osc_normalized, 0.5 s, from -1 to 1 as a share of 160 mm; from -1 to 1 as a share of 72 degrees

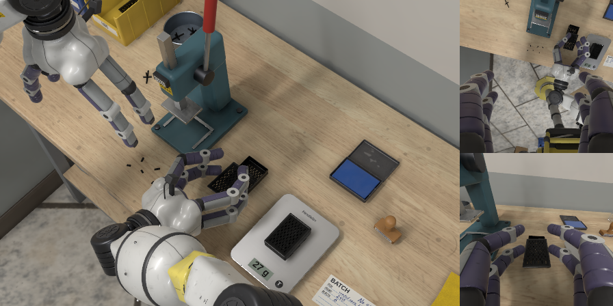R 864 58 991, 92 -24 -29, -22 -97 9, 53, tips 29 -40 234, 29 39 234, -29 43 234, -29 -43 234. L 731 265 1310, 0 0 -100, 0 -100 0, 202, tips 29 117 235, 29 -117 235, -29 -117 235, -29 117 235. Camera 248 -438 2364, 41 32 -85, 50 -86 -9

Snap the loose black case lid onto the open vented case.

[0.265, -0.091, 0.041, -0.015, 0.026, 0.001, 0.47, 0.000, 0.000, 0.000, 0.000, 0.000, 0.000, 0.000, 0.000, 0.000, 0.000, 0.000, 0.000, 0.000, 0.000, 0.000, 0.000, 0.000, 0.000, -1.00, 0.000, 0.000, 0.000, 0.000, 0.000, 0.000, 0.000, 0.000, 0.000, 0.000, 0.000, 0.000]
